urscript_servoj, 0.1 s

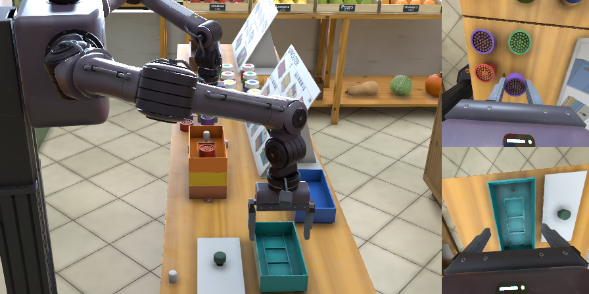R joints 109 60 -128 93 -68 8 -140, 485 -378 83, 0 0 -100, -99 15 0, 110. L joints 102 61 -125 101 -65 1 -150, 452 337 46, 0 0 -100, 99 -15 0, 42. Torso joints 769. Base. Camera 137 -1403 840, 18 87 -45, 98 -20 2
servoj([1.8993, 1.0441, -2.2359, 1.6171, -1.1781, 0.1422, -2.4432]) # right
rq_move(0) # right
servoj([1.7788, 1.0591, -2.1779, 1.7585, -1.1311, 0.0203, -2.6224]) # left
rq_move(157) # left
set_torso([0.769])
set_base([0.000, 0.000, 0.0000])

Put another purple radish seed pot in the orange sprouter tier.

servoj([1.8320, 1.0309, -2.1199, 1.8639, -1.2219, 0.0344, -2.4947]) # left
rq_move(181) # left
set_base([0.000, 0.000, -0.0003])
